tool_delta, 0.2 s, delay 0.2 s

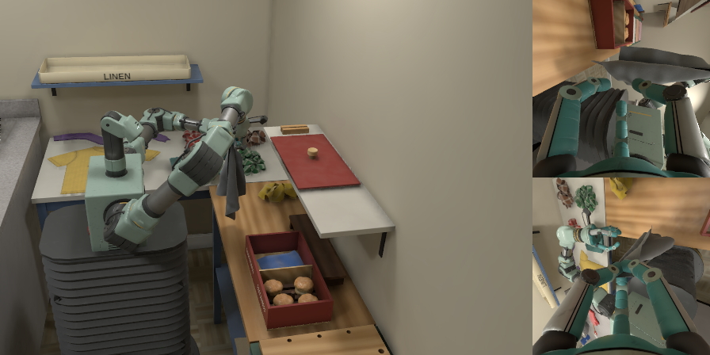R -74 751 1598, -5 82 58, -31 54 -79, 0, tips 0 -4 147, 8 2 148, -7 6 148. L -110 951 1757, 25 31 -92, 52 -84 -15, 36, tips 0 26 147, 23 -13 146, -22 -13 147. Base. Camera 1156, 2 49 87, 100 -4 0

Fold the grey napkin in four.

R499499501485508500532t500524484i470484475m531481475 L500500500500500500499t500501500i500500500m500500500 B500500500
